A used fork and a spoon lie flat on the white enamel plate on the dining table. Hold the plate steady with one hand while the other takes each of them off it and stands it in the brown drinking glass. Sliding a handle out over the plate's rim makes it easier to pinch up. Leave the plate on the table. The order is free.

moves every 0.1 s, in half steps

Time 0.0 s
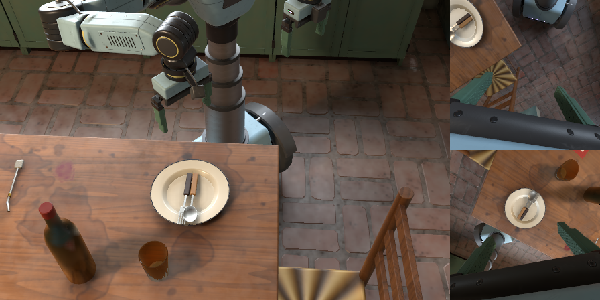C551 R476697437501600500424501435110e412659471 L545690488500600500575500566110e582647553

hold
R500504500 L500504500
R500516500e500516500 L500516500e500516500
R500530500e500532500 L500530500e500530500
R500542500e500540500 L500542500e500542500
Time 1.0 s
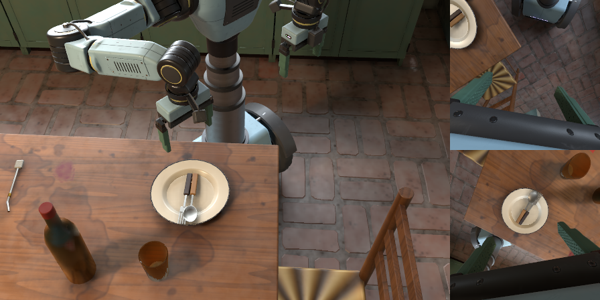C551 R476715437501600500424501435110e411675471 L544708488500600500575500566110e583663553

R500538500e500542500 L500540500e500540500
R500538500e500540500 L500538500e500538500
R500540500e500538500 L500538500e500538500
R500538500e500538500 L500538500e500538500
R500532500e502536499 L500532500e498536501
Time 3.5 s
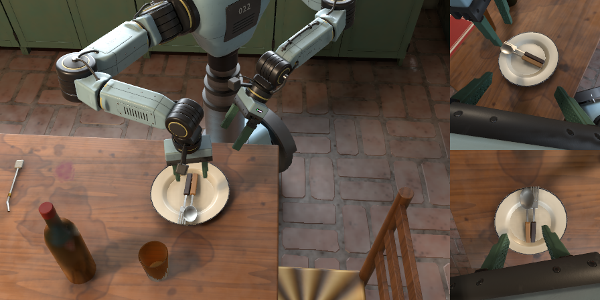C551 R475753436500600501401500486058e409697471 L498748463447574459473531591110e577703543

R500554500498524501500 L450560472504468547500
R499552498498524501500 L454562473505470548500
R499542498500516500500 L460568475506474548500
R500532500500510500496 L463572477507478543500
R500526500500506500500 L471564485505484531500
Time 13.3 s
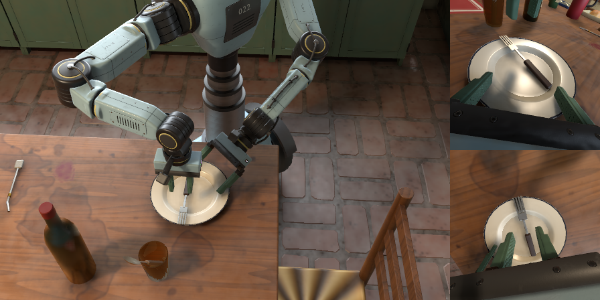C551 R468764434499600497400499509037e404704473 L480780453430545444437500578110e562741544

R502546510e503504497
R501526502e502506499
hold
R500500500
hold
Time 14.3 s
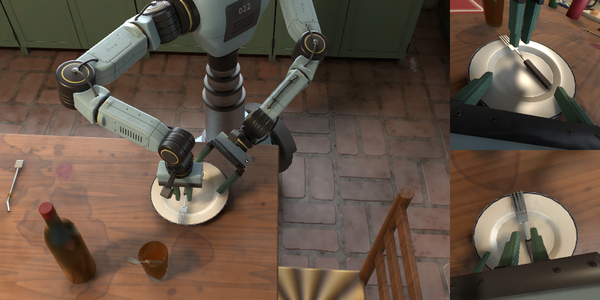C551 R468776435500600500400500508020e406705472 L480780453430545444437500578110e561741544

R499530498
R500524500
R500524500
R500522500
R500512500
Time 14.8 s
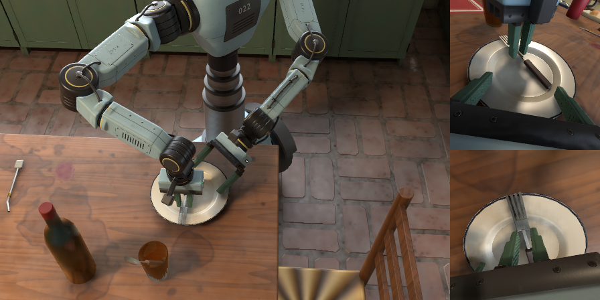C551 R468783435500600500400500509020e407706471 L480780453430545444437500578110e561741544

hold
hold
R499500498500500500480
hold
hold
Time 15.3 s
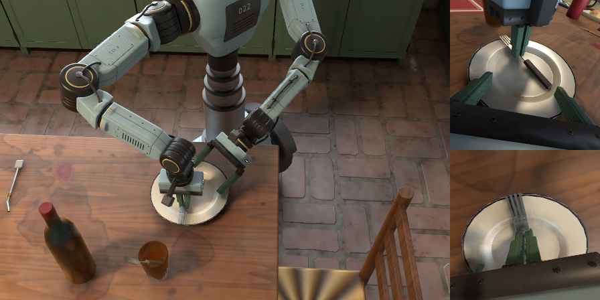C551 R468784435500600500400500509005e407706471 L480780453430545444437500578110e561741544

hold
R500488500
R500464500
R499444498498500501500
R498434492496500502500
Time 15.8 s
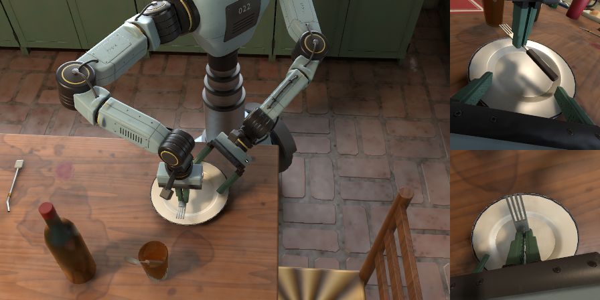C551 R468775435500600499400500508005e406706472 L480780453430545444437500578110e561741544

R496434478489504505500
R493438461477508508500
R489442452468508512500
R487444447466510513500
R488446444464510512500
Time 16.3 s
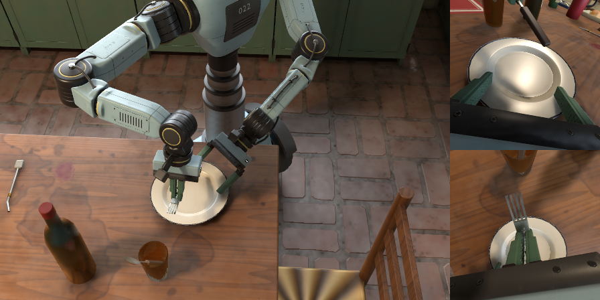C551 R465759423490596475402494517005e405703472 L480780453430545444437500578110e561741544

R488448444464510512500e511482495
R488448446466510513500
R488452446466510513500
R488458446465510514500
R488460446464510512500
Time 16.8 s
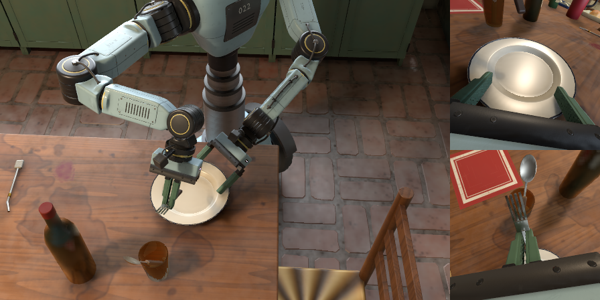C551 R462747410476583450404489527005e409699471 L480780453430545444437500578110e561741544

R487464449466510511500
R487468449466508513500
R487470449465508514500
R487474449464510512500
R487478449466510511500
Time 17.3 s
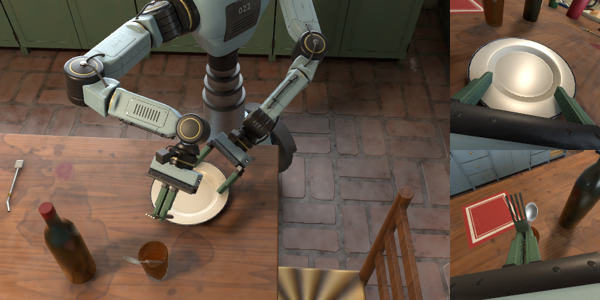C551 R458738395462560429409489540005e413698468 L480780453430545444437500578110e561741544

R490480450466510513500
R491480451465508514500
R489480452464508512500
R490482458469508510500e530494488
R492488468477506508500e526494490
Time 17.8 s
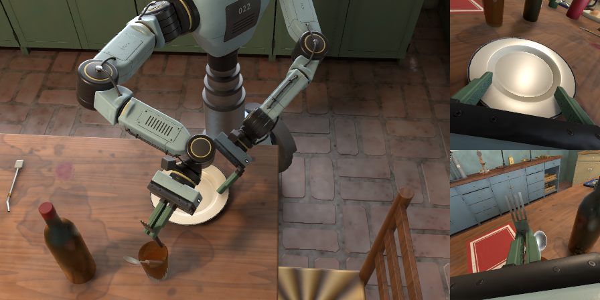C551 R455733382450531419414493550005e421698464 L480780453430545444437500578110e562741544

R496490482487504506500
R497498493495502503500
hold
hold
R502522499
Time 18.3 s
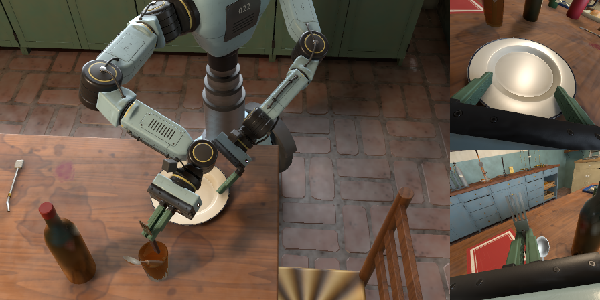C551 R455732380448524418415494552005e423697464 L480780453430545444437500578110e561741544

R504544498
R505558496
R503562497
R500560500
R498556501
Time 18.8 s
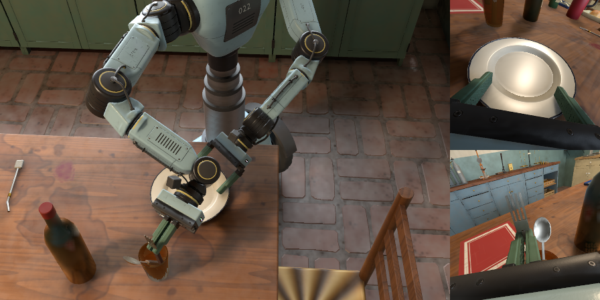C551 R455746379448524418415494552005e427702462 L480780453430545444437500578110e562741544

R498552501
R498546501
R500536500
R500528500
R498516501
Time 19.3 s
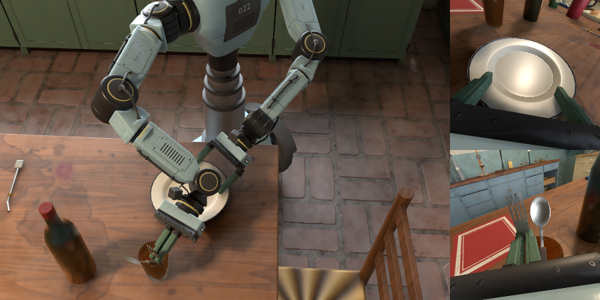C551 R455758380448525418415494552005e430706461 L480780453430545444437500578110e562741544

hold
hold
hold
R500500500500500500536
hold
hold
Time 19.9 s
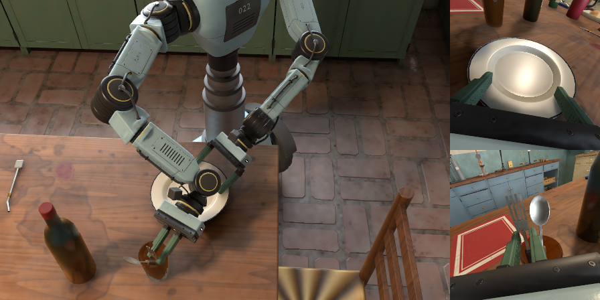C551 R455758380448525418415494552023e430707461 L480780453430545444437500578110e561741544

hold
hold
hold
hold
hold
R513488518 L503486501
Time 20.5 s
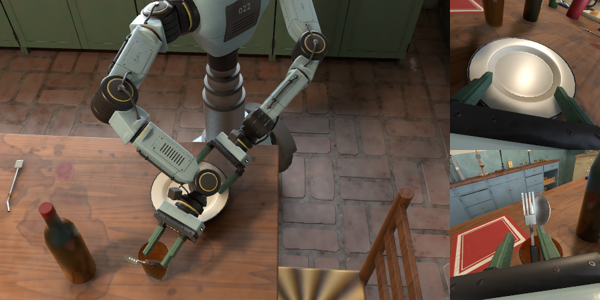C551 R455758380448525418415494552041e430707461 L481780453430545444437500578110e561741544

R524474537500500500504 L503468503e518468492
R531460549507498497500 L509450509e532454492
R532454551515496495509 L518446516e546450499
R529454544523494492500 L531442525e559444504
R523458536530492488508 L539444533e565444512
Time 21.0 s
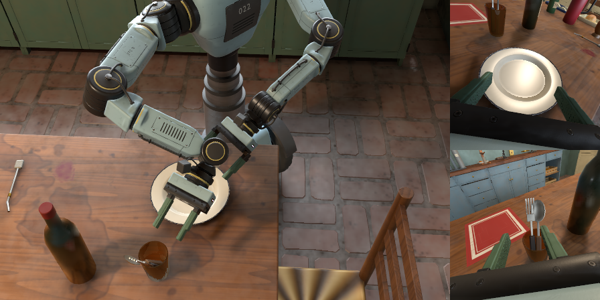C551 R463747393453538420413492548060e425701462 L486766457431546444437500578110e572729543

R520458530534490489500 L533454529e553456515
R520460528533490489505 L523468522e537472514
R515468524526494490500 L512484512e519486507
R513476518519496493500 Le505496502
R506488508510498498500
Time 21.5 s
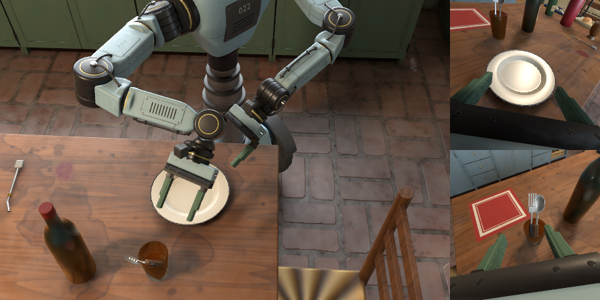C551 R468738399462559429409489539066e420696465 L491761461431546444437500578110e580722546

R501496502504500498500
hold
hold
hold
hold
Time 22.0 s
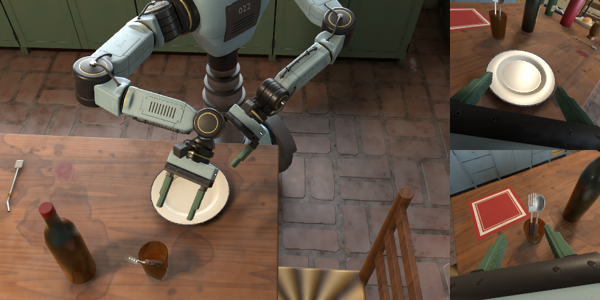C551 R467738399462560429409489539066e420696465 L490761461431546444437500578110e580722546

hold
hold
hold
hold
hold
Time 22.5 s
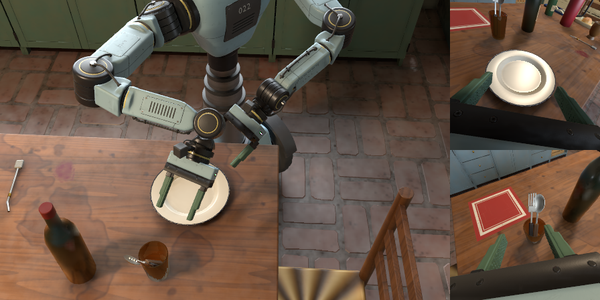C551 R467738399462560429409489539066e420696465 L490761461431546444437500578110e580722546

done
